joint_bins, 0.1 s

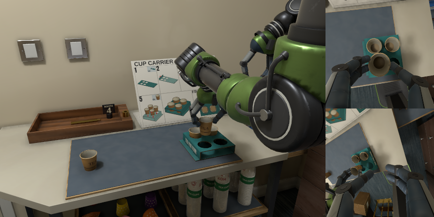R joints -4 2 116 44 -88 128, 497 -93 1065, 9 18 -98, -39 -90 -20, 26, tips 0 -22 146, 12 21 146, -12 21 146. L joints -7 -2 100 43 -88 72, 504 85 943, 35 -12 -93, -33 -94 -1, 41, tips 0 30 145, 12 -28 147, -12 -28 146. Torso joints 776. Base. Camera -83 502 1257, 85 -38 -36, -41 -91 -2

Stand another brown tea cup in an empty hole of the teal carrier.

128 128 128 128 128 128 53 128 128 128 128 128 128 128 128 128 123 127 123 128 133 125 80 128 128 128 128 128 128 128 128 128 128 128 128 128
